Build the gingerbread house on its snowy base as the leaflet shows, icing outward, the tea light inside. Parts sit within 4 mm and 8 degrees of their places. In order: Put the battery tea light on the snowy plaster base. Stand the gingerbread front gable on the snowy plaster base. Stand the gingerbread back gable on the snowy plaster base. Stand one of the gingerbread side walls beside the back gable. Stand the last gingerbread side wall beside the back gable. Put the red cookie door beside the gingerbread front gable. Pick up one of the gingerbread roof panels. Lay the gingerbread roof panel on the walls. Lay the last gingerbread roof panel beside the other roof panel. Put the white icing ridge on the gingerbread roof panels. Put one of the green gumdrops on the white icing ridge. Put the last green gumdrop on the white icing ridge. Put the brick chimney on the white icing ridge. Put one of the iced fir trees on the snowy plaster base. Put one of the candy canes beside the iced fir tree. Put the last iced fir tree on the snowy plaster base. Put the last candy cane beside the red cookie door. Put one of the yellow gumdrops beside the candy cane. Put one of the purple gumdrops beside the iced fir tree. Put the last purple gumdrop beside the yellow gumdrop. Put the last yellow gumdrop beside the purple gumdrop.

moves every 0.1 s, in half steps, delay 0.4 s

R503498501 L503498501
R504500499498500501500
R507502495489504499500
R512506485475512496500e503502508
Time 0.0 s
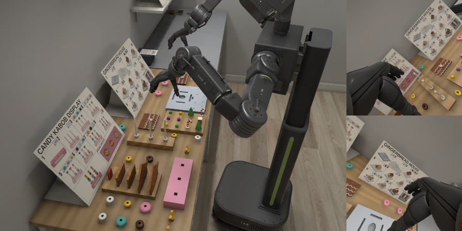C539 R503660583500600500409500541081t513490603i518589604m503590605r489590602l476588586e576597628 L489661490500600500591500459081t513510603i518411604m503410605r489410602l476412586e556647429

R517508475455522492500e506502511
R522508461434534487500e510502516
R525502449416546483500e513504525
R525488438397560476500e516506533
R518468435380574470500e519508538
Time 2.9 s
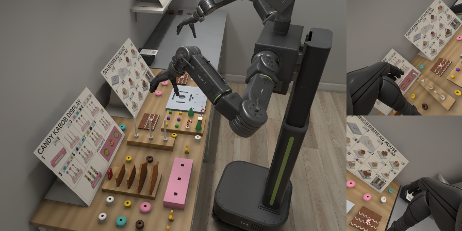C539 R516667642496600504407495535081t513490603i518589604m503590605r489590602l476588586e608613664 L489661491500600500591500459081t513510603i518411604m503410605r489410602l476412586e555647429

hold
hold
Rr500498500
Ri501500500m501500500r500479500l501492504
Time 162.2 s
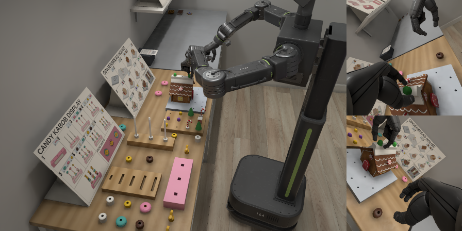C539 R548703634500600499400500494030t513518604i520560605m506561605r492534555l482533550e629647683 L518702591500600500532500405016t513480605i513441606m506462558r491467552l482467547e537656495

L516462429500464500500
L522484393500446500500
L526514368500432500500
L530534361500428500500e558500391
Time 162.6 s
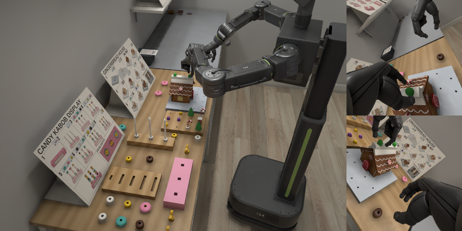C539 R548703634500600499400500494030t513518604i520560605m506561605r492534555l482533550e629647683 L518698591500600500533500406019t513482605i513439606m505464561r491467554l482467549e537654495

L530552361500428500500
L530562365500430500500
L529574369500432500500
L527584376499434498500
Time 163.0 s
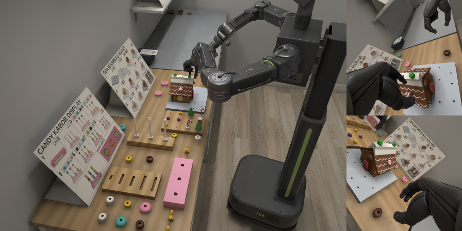C539 R548703634500600499400500494030t513518604i520560605m506561605r492534555l482533550e629647683 L521694576500600500558500418019t513482605i513438606m505464562r491467555l482467550e542652481

L524594390497442499500
L521598408497452499500
L513588440498468501500
L509572470498482501500
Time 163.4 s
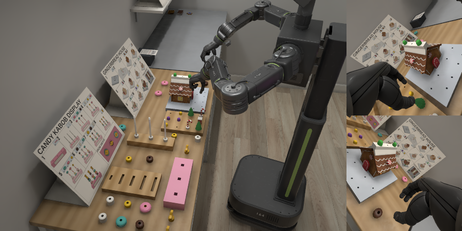C539 R548703634500600499400500494030t513518604i520560605m506561605r492534555l482533550e629647683 L526704552499600501586501449019t513482605i513438606m505464562r491467555l482467550e554653464

L505544490
hold
hold
hold
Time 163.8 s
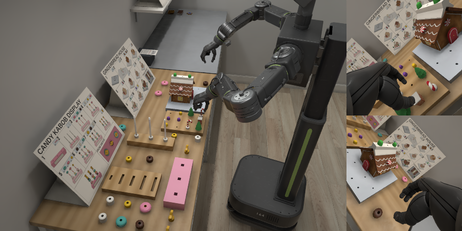C539 R548703634500600500400500494030t513518604i520560605m506561605r492534555l482533550e629647683 L529720536500600500597500477019t513482605i513438606m505464562r491467555l482467550e561656457

hold
hold
hold
L501498502
hold
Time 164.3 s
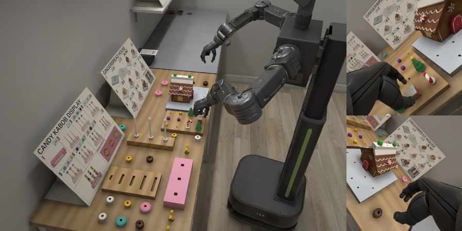C539 R548703634500600500400500494030t513518604i520560605m506561605r492534555l482533550e629647683 L529726534500600500598500480019t513482605i513438606m505464562r491467555l482467550e561658458

hold
L503500501
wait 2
L502508499502500499500
L502518499
L502528499
L500532500
L500530500
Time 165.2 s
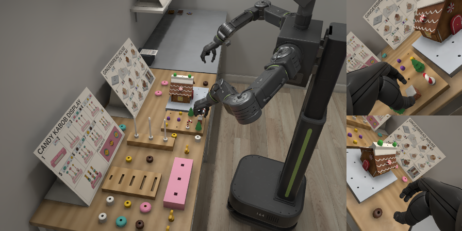C539 R548703634500600500400500494030t513518604i520560605m506561605r492534555l482533550e629647683 L529726535500600500598500480019t513482605i513438606m505464562r491467555l482467550e561658458

L502526499
hold
hold
hold
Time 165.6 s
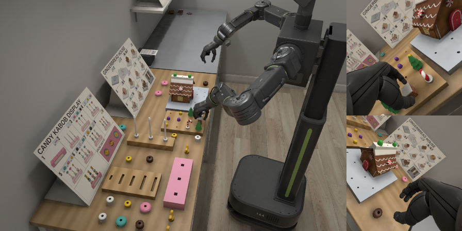C539 R548703634500600500400500494030t513518604i520560605m506561605r492534555l482533550e629647683 L529731535500600501598500480019t513482605i513438606m505464562r491467555l482467550e561660459

hold
Lt500495500i500507499
hold
Lt500495500i500506500
Lt500496500i500504500
Lt500496500i500504500
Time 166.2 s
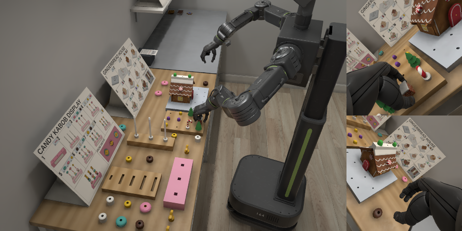C539 R548703634500600500400500494030t513518604i520560605m506561605r492534555l482533550e629647683 L529733535500600501598500480019t513482605i513438606m505464562r491467555l482467550e560661459

Lt500496500
Lt500497499i500504499
Lt500492497i501510497m500500498r500499498l500499498
Lt501486495i502515494m500500497r500500497l501500498
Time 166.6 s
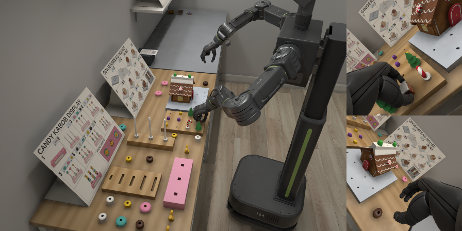C539 R548703634500600500400500494030t513518604i520560605m506561605r492534555l482533550e629647683 L529733535500600501598500480010t513477605i513445606m505464562r491467555l482467550e560661459

Li502514495l501500498
L503492501t501485495i502514495m500500497r500500498l501500498
L503480501t501485496r500500498
L501464502500502500500m500500497r500500498l500500498
L499452504500506500500e501478496
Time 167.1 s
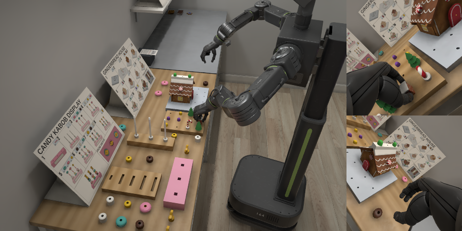C539 R548703634500600500400500494030t513518604i520560605m506561605r492534555l482533550e629647683 L529733535500600501598500480008t513475604i513448605m505463561r491466553l482467549e560661459

L495440521500518500500m500500497r500500498l500500498e496476499
L485426548500538500500e486474507
L474416577500558500500
L466412597500574500500m500499498r500499498l500499499
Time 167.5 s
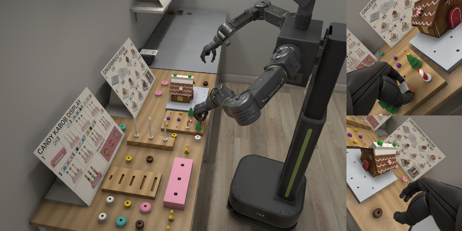C539 R548703634500600500400500494030t513518604i520560605m506561605r492534555l482533550e629647683 L529731535500600501598500479007t513475604i513448605m505463557r492467551l482467546e561660459

L463414608501584502500
L463418612501588502500
L461422615503588501500
L461426615503588501500r500499499l500499499
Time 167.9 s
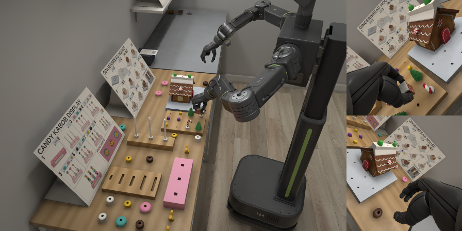C539 R548703634500600500400500494030t513518604i520560605m506561605r492534555l482533550e629647683 L527719542500600500592500462007t513475604i513448605m505463555r492467549l482467545e559656460

L459430616503588501500e436476596
L461434615501588502500
L461442613501586502500
L464452610501584502500
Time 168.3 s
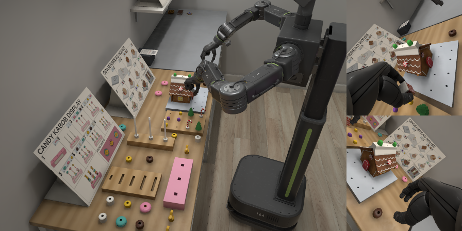C539 R548703634500600500400500494030t513518604i520560605m506561605r492534555l482533550e629647683 L520706560500600499562499422008t513475604i513448605m505462553r492466548l482466544e550653469

L473474592503570501500
L485504562503548501500
L493522530503524501500
L499520509
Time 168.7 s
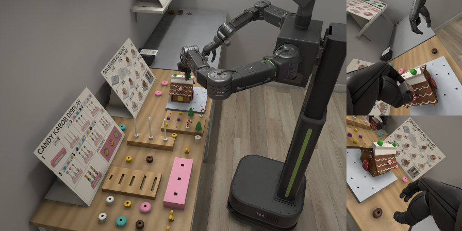C539 R548703634500600500400500494030t513518604i520560605m506561605r492534555l482533550e629647683 L513694580500600499515499401008t513475604i513448605m505462553r492465547l481465543e539650487

hold
hold
hold
L502500499500500500500
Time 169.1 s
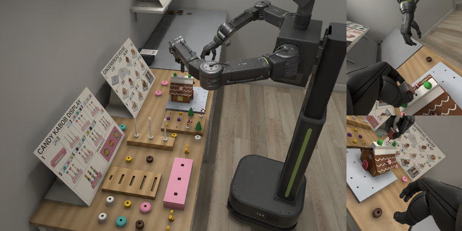C539 R548703635500600499400500494030t513518604i520560605m506561605r492534555l482533550e629647683 L509693593500600500482500402008t513475604i513448605m505462553r492465547l481465543e535652504

L502504499501502497500
L501508497500504494500
L501510497
L499512498
L502512499499500498500
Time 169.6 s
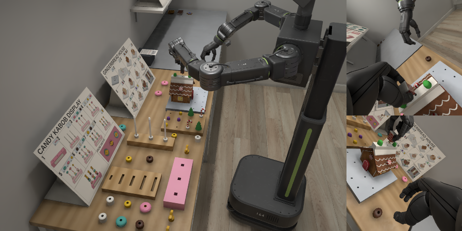C539 R548703634500600499400500494030t513518604i520560605m506561605r492534555l482533550e629647683 L509694593500600500482500402008t513475604i513448605m505462553r492465547l481465543e535653504

L502510499
L502510499
L502510499
L502512499
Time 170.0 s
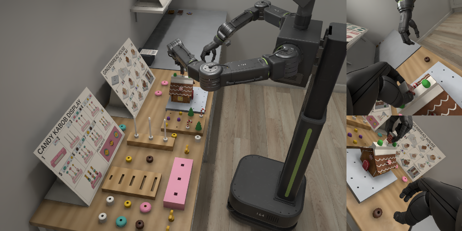C539 R548703634500600499400500494030t513518604i520560605m506561605r492534555l482533550e629647683 L509696593502600500480501402008t513475604i513448605m505462553r492465547l481465543e535654505

L502512499
hold
hold
L504500499
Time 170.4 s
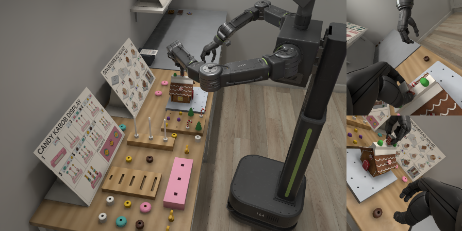C539 R548703634500600499400500494030t513518604i520560605m506561605r492534555l482533550e629647683 L509698593503600500480501402008t513475604i513448605m505462553r492465547l481465543e535655506

hold
hold
hold
hold
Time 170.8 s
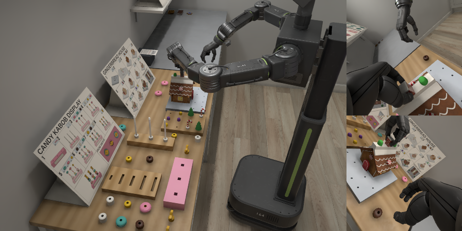C539 R548703634500600499400500494030t513518604i520560605m506561605r492534555l482533550e629647683 L508700593503600500480501402008t513475604i513448605m505462553r492465547l481465543e535656506

hold
L501500497
hold
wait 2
Lt501491498i502508498r500499500
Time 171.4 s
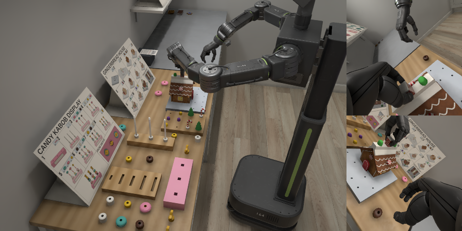C539 R548703634500600499400500494030t513518604i520560605m506561605r492534555l482533550e629647683 L509700593503600500480501402008t513475604i513448605m505462553r492465547l481465543e535656506

Lt500498500i500501500r500499500
Lt500501500i500499500r500501500
Lt500502500i500499500r500501500
Lt500502500i500499500
Lt500502500i500498500
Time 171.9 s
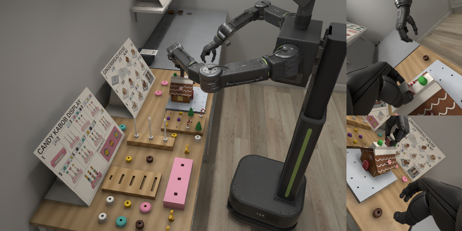C539 R548703634500600499400500494030t513518604i520560605m506561605r492534555l482533550e629647683 L509700593503600500480501402008t513475604i513448605m505462553r492465547l481465543e535656506

Lt500504500i500495500m500501502r500500502l500501502
Lm500501506r500501505l500501503
Li500496500m500501506r500501504l501502503
Lm500500505l501501504
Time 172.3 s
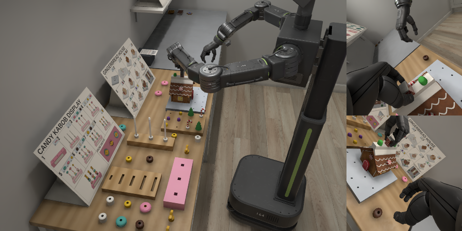C539 R548703634500600499400500494030t513518604i520560605m506561605r492534555l482533550e629647683 L509700593503600500480501402012t513478605i513445605m505462553r492465547l481465543e535656506

Rt500498501i499504501m499497499 Lm500500504r500500502
Rt500489502i498513502m499486490 Ll500500503
Rt500480500i495522500m499479476 Lr500500502
Rt500476498i494522497m500481464 Lr500500502
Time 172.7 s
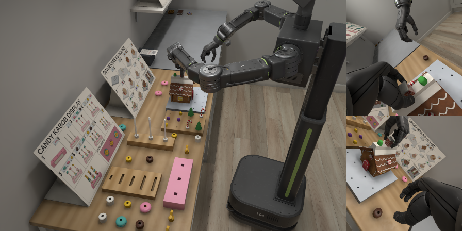C539 R548703634500600499400500494030t513518604i520560605m506561605r492534555l482533550e629647683 L509700593503600500480501402017t513481605i513440605m505464559r492466551l482467546e535656506

Rt500482497i495515496m501492471
Rm501498486 Lr500500502
Ri499503499m500499494
Rm500499496
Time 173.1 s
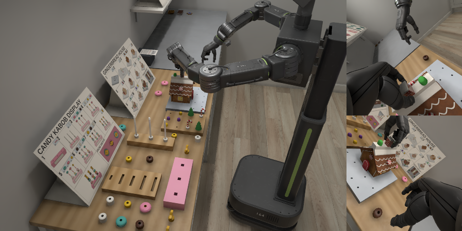C539 R548703634500600499400500494044t512504606i517578607m504542587r492534555l482533550e629647683 L509700593503600500480501402018t513481605i513439605m505464562r492466553l482467549e535656506

Rt500499500
R498494488t500510501i499488502 L502492499
R492488471496500499500t500516501i499482502 L501480497
R480478443491500499500t500515501i500484501e453490480 L500458494500498500500
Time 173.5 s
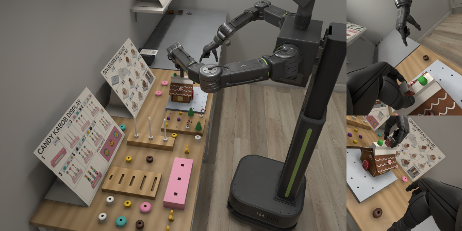C539 R548703634500600499400500494060t512490603i513589603m505537565r492534555l482533550e629647683 L509700593503600500480501402018t513482605i513439605m505464562r492466556l482467550e535656506

R466468414485500499500t500511500i500489500e435490472 L499438485500494500500
R455462389479500501500t500512500i500490500e419490460 L493422462500484500500
R450462373477500500500t500506500i500496500 L486416429500470500500e512458430
R449466363475500500500t500501500 L477424391501456502500e521456402
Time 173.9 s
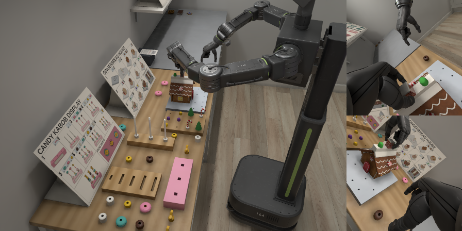C539 R547702632501600498400500494041t513502605i512575606m505536562r492534555l482533550e628647683 L509698593503600500480501402018t513482605i513439605m505464562r492466556l482467550e535655506

R447470360474500498500t500502500i500498500 L471444366499448503500
R449482359472500499500t501500500 L471472354498442501500
R447490360472500499500t501508499i501490499m500500499r500500499l500500499 L469490350497440499500
R448506361473500501500t500502500i500499500m500500501r500501500l501500500 L467502349500440500500
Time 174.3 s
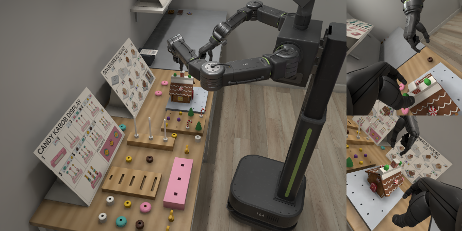C539 R539696613501599487400500494026t512513605i512565605m505536562r492534555l482533550e616645677 L507686586503600500492501400018t513482605i513439605m505464562r492466556l482467550e536650500

R449522363475500500500t500501500m500500501r500500501l500500501e430540408 L467512350498440501500
R454546372475500500500r500500501l500500501e440550406 L469518350498440501500
R458570383477500502500 L470524352498440501500
R467594405481502500500 L470530352498442501500
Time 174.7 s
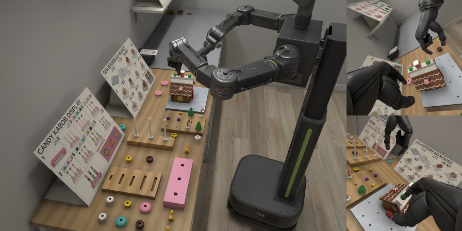C539 R529693588503596471400501494019t513516604i513560605m505536562r492534555l482533550e600647665 L501681561502600501526500403018t513482605i513439605m505464562r492466556l482467550e543645478

R478612431485502501500 L469532354498442501500
R489610455 L469534356498442501500
R497592472494500502500 L472534364498444501500
R503562484e502536474 L476532381498452501500
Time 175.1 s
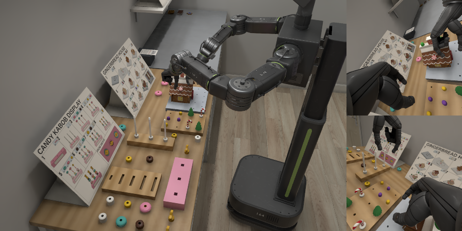C539 R521701566503591458400501494022t513515605i513563605m505536563r492534556l482533550e589655649 L494684535501600501558501419018t513482605i513439605m505464562r492466556l482467550e555645462

L483524407498462501500
L490516440498476501500
L496508470
L499502492498496501500
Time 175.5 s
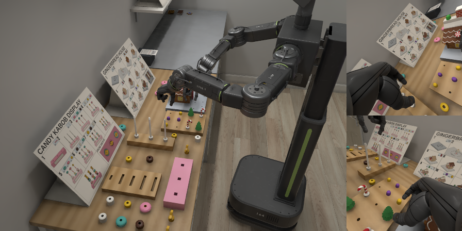C539 R518719557504588453400501494022t513515605i513563605m505536563r492534556l482533550e587668639 L489690510501600501582500443018t513482605i513439605m505464562r492466556l482467550e566646452

hold
hold
hold
hold
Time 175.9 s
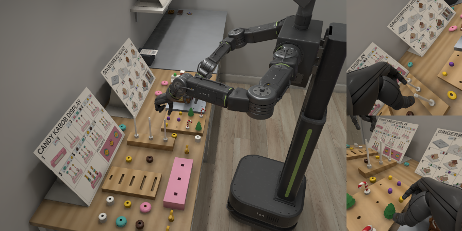C539 R518721557503588453400500494022t513515605i513563605m505536563r492534556l482533550e587670637 L486693500500600501589500455018t513482605i513439605m505464562r492466556l482467550e570645450

hold
L503498503
hold
hold
L505496502
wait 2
R501516491 L503498501
R502532482500502500500
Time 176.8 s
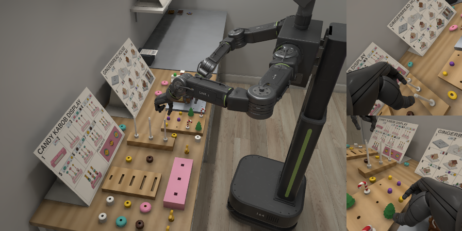C539 R518721557503588453400500494022t513515605i513563605m505536563r492534556l482533550e587670637 L486694500500600500589500455018t513482605i513439605m505464562r492466556l482467550e570645450

R504544475
R504546475
R503542478
R504536482e509538470
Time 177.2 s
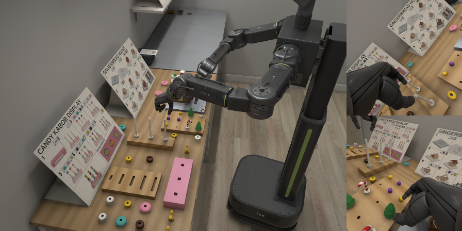C539 R518723556503588453400500494022t513515605i513563605m505536563r492534556l482533550e587670637 L486693500500600500589500455018t513482605i513439605m505464562r492466556l482467550e570645450

R504524488
R504512494
hold
hold
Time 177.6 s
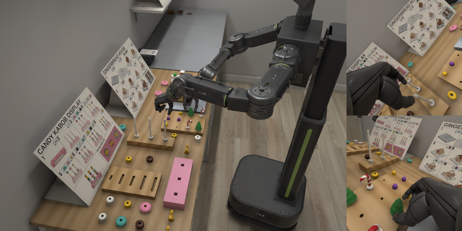C539 R518730552503588453400501495022t513515605i513563605m505536563r492534556l482533550e588675632 L486693500500600500589500455018t513482605i513439605m505464562r492466556l482467550e570645450

hold
Rt500506500i500495500
Rt500511500
Rt500505500i500494500
Rt500504500i500494500
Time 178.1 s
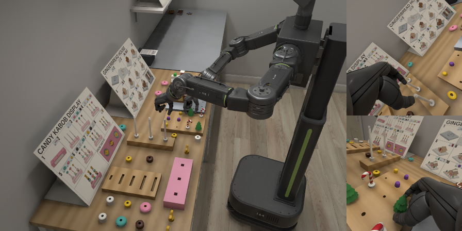C539 R518733551503588453400500495022t513515605i513563605m505536563r492534556l482533550e589679629 L486693500500600500589500455018t513482605i513439605m505464562r492466556l482467550e570645450

Rt499503500i500494500
Rt500505499i501495499m500500499r500500499l500500499
Rt501511497i502490497m500500497r500500497l500500498
Rt501515495i502486495l501500498
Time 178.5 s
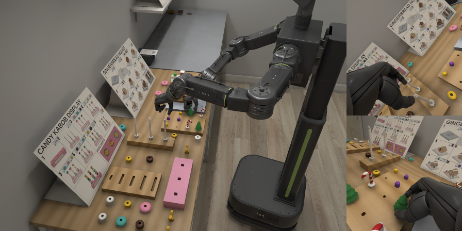C539 R518733551503588453400500495012t513523605i513558606m505536563r492534556l482533550e589679629 L486693500500600500589500455018t513482605i513439605m505464562r492466556l482467550e570645450

R503492501m500500497r500500497l501500498
R503478501t502516495i502485495m500500497l501500498
R503464501r500500498
R503452501m500500497r500500498l500500498
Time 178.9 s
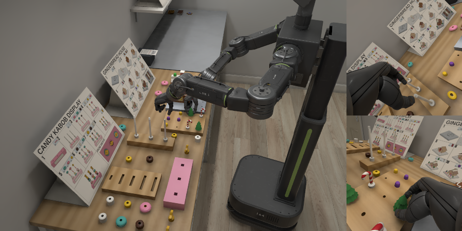C539 R518733551503588453400500495009t513524605i513555606m505536561r492534554l482533549e589679629 L486693500500600500589500455018t513482605i513439605m505464562r492466556l482467550e570645450

R504434505
R505412509500502500500m500500497r500500498l500500498
R508390525500504500500e490444539
R512374542500506500500
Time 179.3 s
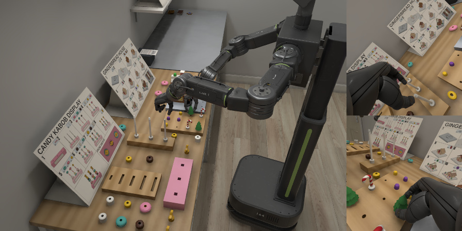C539 R518729551503588453400500495009t513524604i513555605m505537558r492534551l483533547e588678630 L486693500500600500589500455018t513482605i513439605m505464562r492466556l482467550e570645450

R519370567500508500500m500501498r500501498l500501499
R525378591500510500500
R529400615500512500500e538448599
R533424632500512500500e553456604
